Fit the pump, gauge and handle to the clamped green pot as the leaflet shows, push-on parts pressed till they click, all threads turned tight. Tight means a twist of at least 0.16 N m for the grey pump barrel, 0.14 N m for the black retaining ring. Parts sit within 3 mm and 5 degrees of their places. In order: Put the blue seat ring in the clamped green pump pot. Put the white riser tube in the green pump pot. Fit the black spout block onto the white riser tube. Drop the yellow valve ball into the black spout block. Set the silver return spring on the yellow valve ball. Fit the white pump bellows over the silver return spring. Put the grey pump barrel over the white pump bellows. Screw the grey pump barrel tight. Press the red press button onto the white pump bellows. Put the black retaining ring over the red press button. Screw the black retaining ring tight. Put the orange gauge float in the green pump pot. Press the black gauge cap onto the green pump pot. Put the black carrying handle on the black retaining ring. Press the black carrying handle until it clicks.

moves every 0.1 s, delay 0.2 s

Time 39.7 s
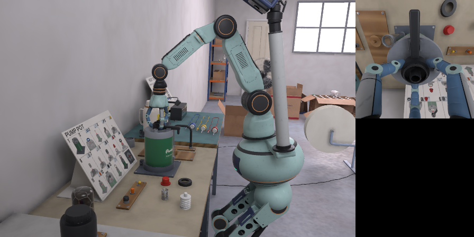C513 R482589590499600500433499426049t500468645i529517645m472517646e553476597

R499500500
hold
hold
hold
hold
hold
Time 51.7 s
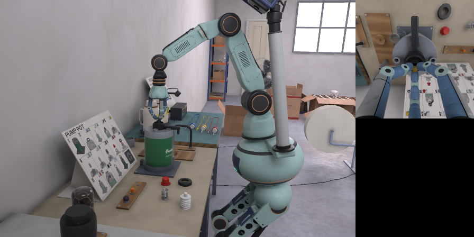C513 R482579590500600500434500425010t500488647i512506646m489507647e557474597

hold
R500500500
hold
hold
hold
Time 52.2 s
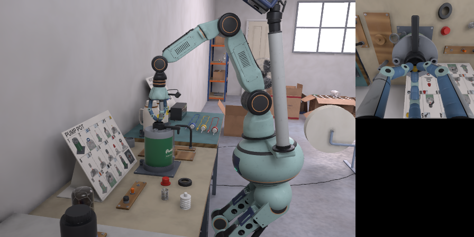C513 R482580590500600500434500425010t500488647i512506646m489507646e557474597

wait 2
Rt500502499i497498499m502498499
Rt500501500i499500500m501500500
Rt500498500i502501500m498501500
Rt500496500i503502500m496502500
Rt500496500i504502500m496502500
Rt500496500i502501500
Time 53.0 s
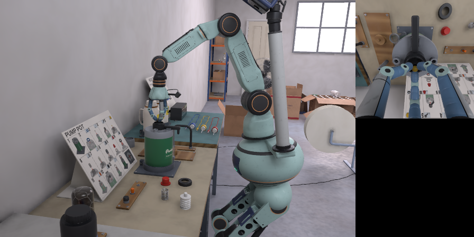C513 R482580590500600500434500425014t500485647i514507646m487508646e557474597

Ri501501500
hold
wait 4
R501490499
R501481496499500501500t500494500i505503500m495503500
R503482486498502506500t500490500i509505500m491505500
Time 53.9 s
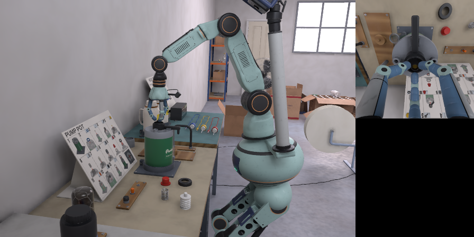C513 R482580590500600500434500425021t500481647i516509647m484509647e558473597

R506488477497504510500i508505500
R507498471494505514500m495503500
R507507468492506517500
R508515468490507517500
R508521466488507516500
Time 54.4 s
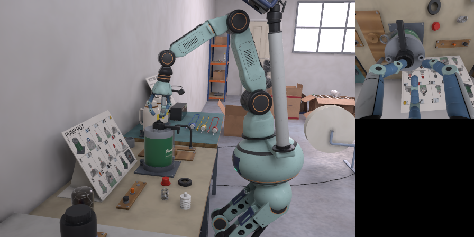C513 R484574579482598495431484429040t500472647i524514646m476514647e570469597

R508527462487508513500
R509530460487509508500
R509531458487509502500
R508530458489508498500
R508531457490508495500
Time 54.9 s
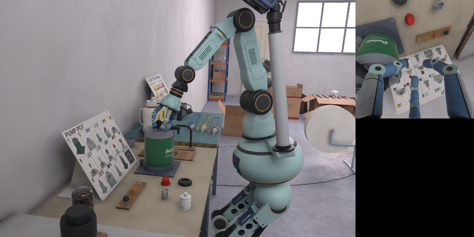C513 R487587558459589481428455447041t500471647i524514647m475514647e567470594

R508532455490509494500
R508530456491509493500
R509530456493509491500
R509531455493509490500
R509531455493510491500
